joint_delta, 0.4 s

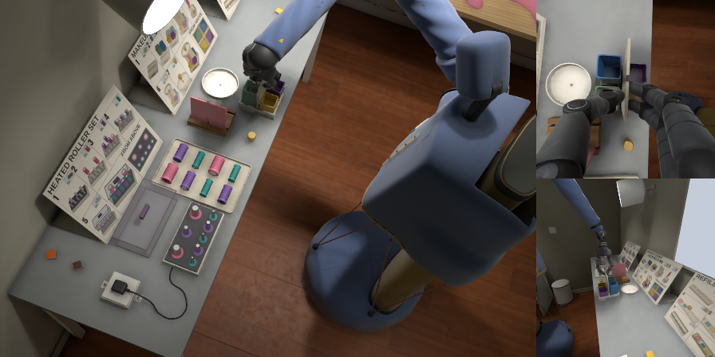R joints 128 -4 -129 104 -70 27 -14, 692 21 171, 9 -41 -91, -95 -31 4, 4, tips 0 -13 176, 15 14 178, -15 13 178. Torso joints 583. Base. Camera 78 1014 1680, 21 -41 -89, -78 -62 10

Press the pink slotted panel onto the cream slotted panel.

R520506509501491515482515t500492500i500507500m500507500 B500500500
